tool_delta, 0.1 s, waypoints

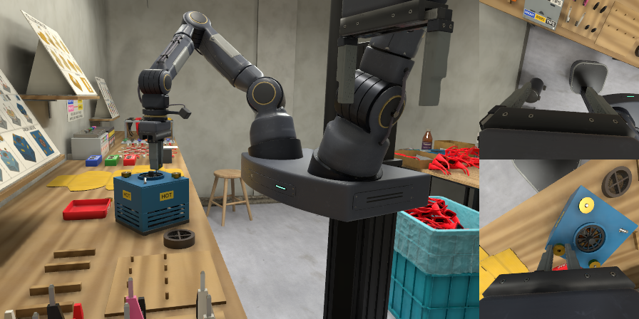R -228 188 981, -1 100 0, -17 0 -99, 23. L 171 -6 435, 0 100 0, -47 0 88, 110. Base. Camera 337, 0 17 99, 100 -2 0

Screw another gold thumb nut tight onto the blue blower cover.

R500500506500500500487 L500500500 B500500501
